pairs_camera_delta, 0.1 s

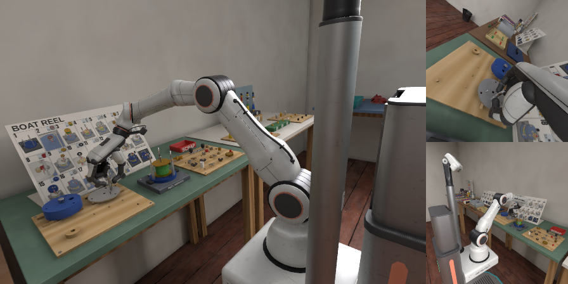R -397 164 882, 3 96 26, -72 20 -66, 7, tips 25 46 155, 25 87 157, 9 62 105, -14 57 94, -30 56 85. Base. Camera 426, -8 -95 -30

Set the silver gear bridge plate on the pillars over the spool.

position x=+0 y=+0 z=+0 grip=-7 thumb thumb_x=+0 thumb_y=+4 thumb_z=+0 index index_x=+1 index_y=-5 index_z=+0 middle middle_x=+0 middle_y=+0 middle_z=+0 ring ring_x=+0 ring_y=+0 ring_z=+0 little little_x=+0 little_y=+0 little_z=+0 | base forward=+0 left=+0 turn_left=+0.0
